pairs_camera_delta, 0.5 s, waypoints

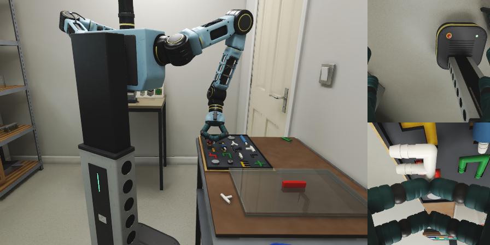R 126 87 974, -9 96 -25, 99 6 -13, 0, tips 19 -7 109, 19 8 110, -19 6 108, -19 -5 108. L -334 -283 1413, -1 96 28, 87 15 -48, 112, tips 19 66 131, 19 -66 131, -19 -66 131, -19 66 131. Base. Camera 430, 1 -96 -29

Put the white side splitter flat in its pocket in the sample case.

R: position x=+6 y=+15 z=+16 rotation rx=+0.4 ry=-8.0 rz=-3.0 thumb thumb_x=+0 thumb_y=+3 thumb_z=-2 index index_x=+0 index_y=-6 index_z=-4 middle middle_x=+0 middle_y=-2 middle_z=-2 ring ring_x=+0 ring_y=+2 ring_z=-2 | L: position x=+0 y=+0 z=+0 rotation rx=+0.1 ry=+0.0 rz=+0.0 | base forward=+0 left=+0 turn_left=+0.0
